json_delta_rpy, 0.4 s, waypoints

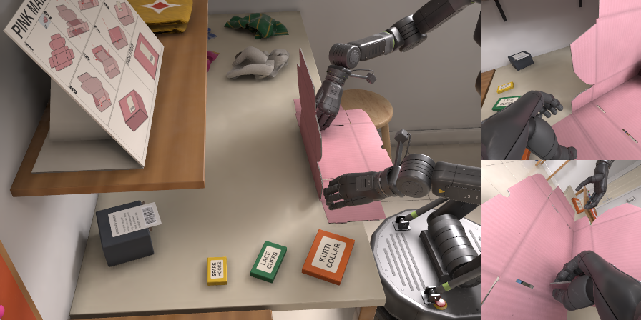R 481 -104 818, 35 -6 -94, 22 98 2, 0, tips 14 36 124, 21 49 123, 5 50 124, -12 50 121, -27 50 109. L 479 244 874, -4 -45 -89, -99 16 -3, 70, tips 15 -4 124, 21 -89 125, 4 -89 125, -13 -90 121, -27 -91 108. Base. Camera 784 1086 1750, -4 -75 -66, -100 7 -2

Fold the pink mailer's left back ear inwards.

{"right": {"position": {"x": -1.8, "y": -2.7, "z": -15.4}, "rotation": {"roll": -0.6, "pitch": 0.8, "yaw": 0.1}, "thumb": {"thumb_x": 2.8, "thumb_y": 14.8, "thumb_z": -4.6}, "index": {"index_x": -0.2, "index_y": -0.6, "index_z": 0.1}, "middle": {"middle_x": 0.1, "middle_y": -1.6, "middle_z": -0.7}, "ring": {"ring_x": -0.5, "ring_y": -0.8, "ring_z": -1.0}, "little": {"little_x": -0.4, "little_y": -0.4, "little_z": 0.2}}, "left": {"position": {"x": 4.1, "y": -1.8, "z": -5.3}, "rotation": {"roll": -0.5, "pitch": 1.9, "yaw": -0.2}, "thumb": {"thumb_x": 0.0, "thumb_y": -0.4, "thumb_z": 0.0}, "index": {"index_x": 0.0, "index_y": 0.2, "index_z": 0.0}, "middle": {"middle_x": 0.0, "middle_y": -0.2, "middle_z": 0.0}, "ring": {"ring_x": 0.0, "ring_y": -0.2, "ring_z": 0.0}, "little": {"little_x": 0.1, "little_y": -0.1, "little_z": 0.0}}, "base": {"forward": 0.2, "left": 0.0, "turn_left": 0.0}}
